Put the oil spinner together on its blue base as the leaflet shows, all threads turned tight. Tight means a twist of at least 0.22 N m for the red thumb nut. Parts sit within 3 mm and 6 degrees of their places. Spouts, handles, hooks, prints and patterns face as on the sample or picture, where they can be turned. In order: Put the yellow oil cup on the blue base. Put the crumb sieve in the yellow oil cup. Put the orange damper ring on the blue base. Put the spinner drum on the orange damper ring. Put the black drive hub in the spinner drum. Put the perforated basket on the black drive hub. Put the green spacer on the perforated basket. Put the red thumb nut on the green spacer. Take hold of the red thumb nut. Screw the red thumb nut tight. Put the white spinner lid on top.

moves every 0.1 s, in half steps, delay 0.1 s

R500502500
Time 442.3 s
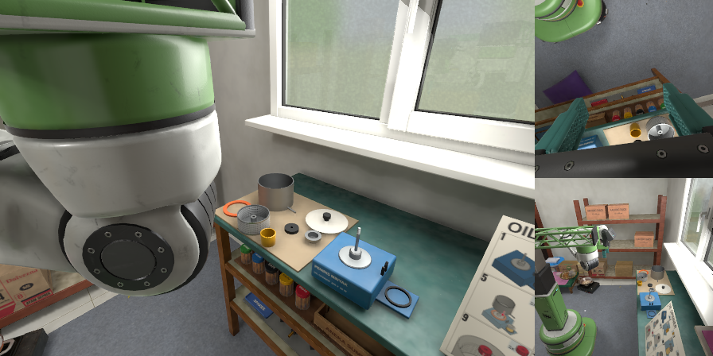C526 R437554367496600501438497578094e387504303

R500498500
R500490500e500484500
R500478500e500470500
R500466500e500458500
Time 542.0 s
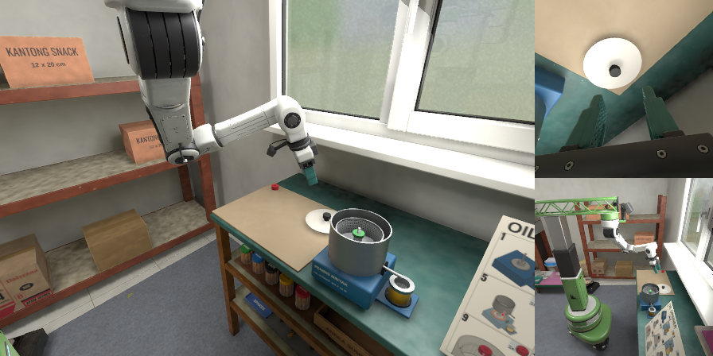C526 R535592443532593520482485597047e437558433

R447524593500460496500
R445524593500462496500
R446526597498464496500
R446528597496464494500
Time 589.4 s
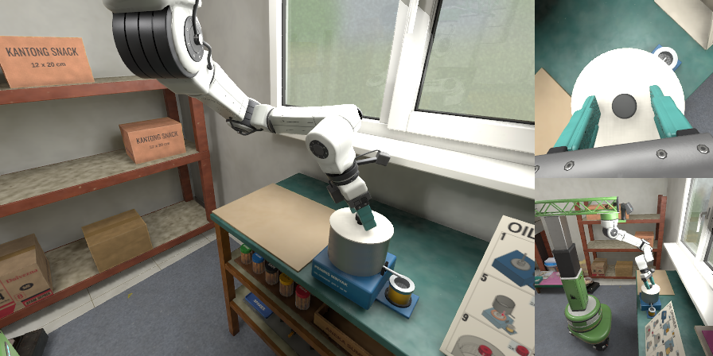C526 R560591383545589506513500401063e484540447

R496468498
R492452498
R480440497
R464434496e501478510
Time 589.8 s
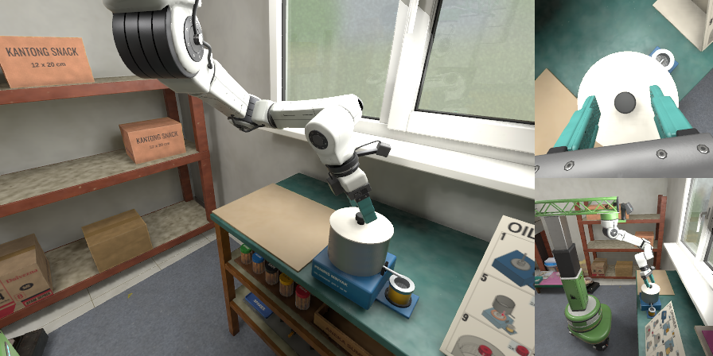C526 R559585383545589506513500401063e486537448

R451432493
R444434493
R447444493
R456454495e509468512
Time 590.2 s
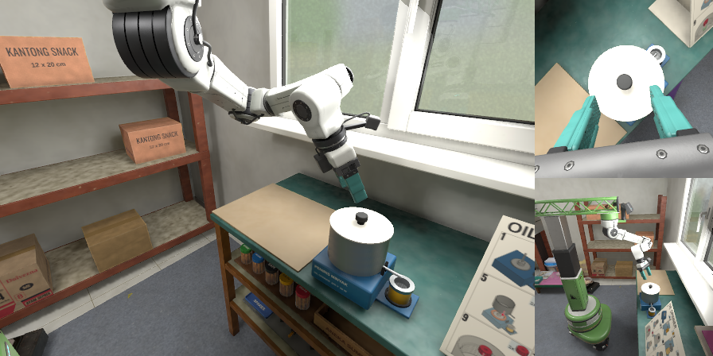C526 R550570382546589506513500401063e485532451

R470470496e511468509
hold
hold
R500504500
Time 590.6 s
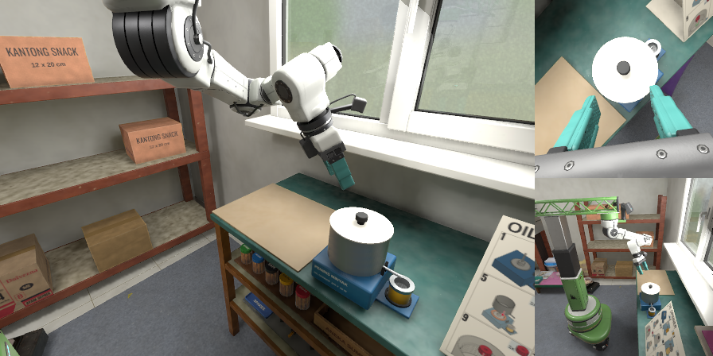C526 R543562381546589506513500401063e486527453

hold
hold
hold
hold
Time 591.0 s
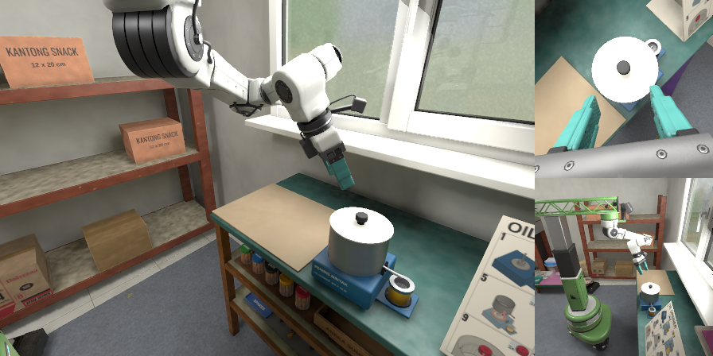C526 R543563381545589506513500401063e486528453

hold
hold
hold
hold
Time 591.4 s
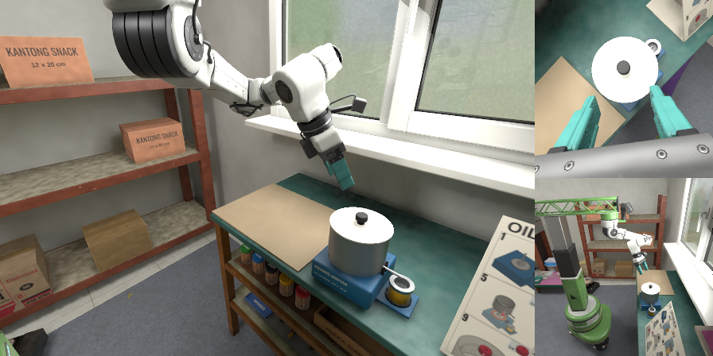C526 R543563381545589506513500401063e486528453

done
